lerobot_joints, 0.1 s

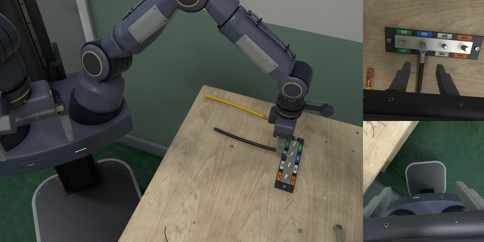R joints -45 23 -2 83 -14 88 45, 377 3 303, 0 0 -100, 0 -100 0, 110. L joints 34 31 -16 79 -7 51 2, 406 585 56, 5 6 -100, 71 -70 -1, 44. Torso joints 516. Camera 842 101 796, -62 26 -74, 39 92 0
{"right_j1.pos": -44.7, "right_j2.pos": 23.4, "right_j3.pos": -2.0, "right_j4.pos": 83.1, "right_j5.pos": -13.8, "right_j6.pos": 87.5, "right_j7.pos": 45.1, "right_grip.pos": 100, "left_j1.pos": 34.2, "left_j2.pos": 31.3, "left_j3.pos": -15.5, "left_j4.pos": 79.2, "left_j5.pos": -7.5, "left_j6.pos": 51.4, "left_j7.pos": 2.1, "left_grip.pos": 40, "t1.pos": 516.3}

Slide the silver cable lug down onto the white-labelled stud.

{"right_j1.pos": -44.7, "right_j2.pos": 23.4, "right_j3.pos": -2.0, "right_j4.pos": 83.1, "right_j5.pos": -13.8, "right_j6.pos": 87.5, "right_j7.pos": 45.1, "right_grip.pos": 100, "left_j1.pos": 34.6, "left_j2.pos": 31.9, "left_j3.pos": -15.4, "left_j4.pos": 79.0, "left_j5.pos": -7.3, "left_j6.pos": 51.0, "left_j7.pos": 1.9, "left_grip.pos": 21, "t1.pos": 516.2}
